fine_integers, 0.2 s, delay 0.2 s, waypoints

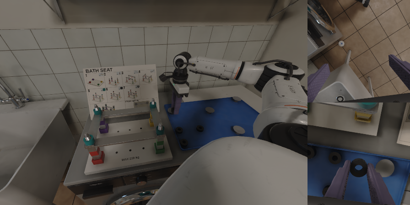R 392 -494 103, 0 2 -100, 82 -57 -1, 35. L 400 239 286, 0 0 -100, -48 88 0, 128. Base. Head -46 37. Camera 131 -62 522, 56 -57 -60, -72 -70 0
39214,-49404,10317,-27680,-14438,-191,3509,40006,23937,28606,7811,-30417,20,12800,0,0,0,-7991,6480

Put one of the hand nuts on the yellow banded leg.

42664,-44767,18311,-25206,-18289,-269,2539,40037,23974,28544,7762,-30422,43,12800,-1,-2,-2,-7961,6487
